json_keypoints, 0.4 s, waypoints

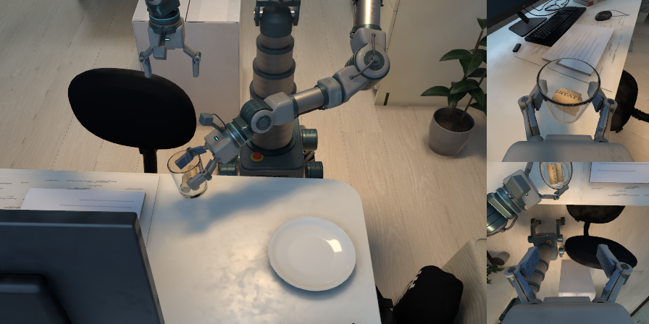R 447 -271 1022, 0 0 -100, 0 -100 0, 96. L 585 -247 835, 44 -79 -44, -90 -42 -15, 75. Camera 1380 -117 1700, -69 1 -72, 1 100 0
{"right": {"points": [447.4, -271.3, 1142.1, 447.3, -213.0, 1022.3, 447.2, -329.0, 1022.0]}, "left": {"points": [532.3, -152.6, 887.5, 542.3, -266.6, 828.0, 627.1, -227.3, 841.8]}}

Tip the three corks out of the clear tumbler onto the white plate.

{"right": {"points": [447.0, -270.7, 1142.3, 446.8, -212.6, 1022.4, 446.7, -328.5, 1022.2]}, "left": {"points": [578.6, -77.9, 914.4, 597.7, -173.0, 831.7, 673.4, -142.0, 858.2]}}
